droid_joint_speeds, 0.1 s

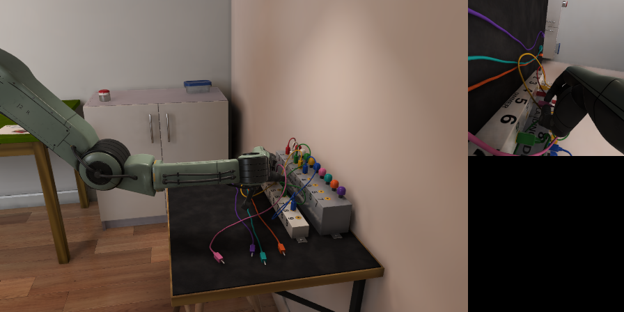R joints 13 37 57 70 -74 -146, 825 51 66, 82 30 -49, -28 95 13, 0, tips 21 42 129, 24 67 132, 8 54 76, -14 52 67. Torso joints 538. Base. Camera 443 -872 529, 24 90 -38, 97 -25 0

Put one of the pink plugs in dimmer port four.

[0.01, 0.01, -0.04, 0.01, 0.01, -0.04, 1.00, 0.000, 0.000, 0.000, 0.000, 0.000, 0.000, 0.000, 0.000, 0.000, 0.000, 0.000, 0.000, 0.000, 0.000, 0.000, 0.00]
